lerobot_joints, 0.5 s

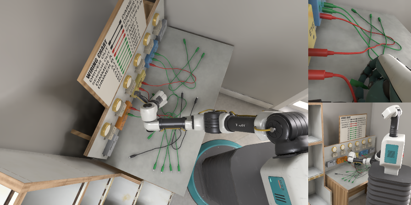R joints 23 18 59 -22 -99 145, 407 -517 787, 19 -30 -93, -84 -54 0, 1, tips 17 35 106, 18 57 108, 6 45 63, -10 41 57, -22 42 51. Torso joints 384. Base. Camera 403 -122 1985, 1 -29 -96, -99 15 -6
{"j1.pos": 22.9, "j2.pos": 17.9, "j3.pos": 59.3, "j4.pos": -21.8, "j5.pos": -99.1, "j6.pos": 145.0, "grip.pos": 1, "thumb_x.pos": 16.8, "thumb_y.pos": 35.3, "thumb_z.pos": 105.5, "index_x.pos": 18.4, "index_y.pos": 57.1, "index_z.pos": 107.7, "middle_x.pos": 6.3, "middle_y.pos": 44.6, "middle_z.pos": 63.1, "ring_x.pos": -9.7, "ring_y.pos": 41.3, "ring_z.pos": 56.8, "little_x.pos": -21.8, "little_y.pos": 41.5, "little_z.pos": 51.4, "t1.pos": 384.4, "forward.pos": 0.0, "left.pos": 0.0, "turn_left.pos": 0.0}

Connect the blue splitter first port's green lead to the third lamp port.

{"j1.pos": 12.9, "j2.pos": 22.7, "j3.pos": 80.0, "j4.pos": -16.7, "j5.pos": -110.4, "j6.pos": 142.7, "grip.pos": 0, "thumb_x.pos": 17.9, "thumb_y.pos": 40.5, "thumb_z.pos": 104.2, "index_x.pos": 19.4, "index_y.pos": 52.0, "index_z.pos": 105.6, "middle_x.pos": 6.3, "middle_y.pos": 45.2, "middle_z.pos": 62.6, "ring_x.pos": -10.2, "ring_y.pos": 42.7, "ring_z.pos": 55.6, "little_x.pos": -21.5, "little_y.pos": 41.8, "little_z.pos": 51.0, "t1.pos": 384.5, "forward.pos": 0.1, "left.pos": 0.0, "turn_left.pos": 0.0}
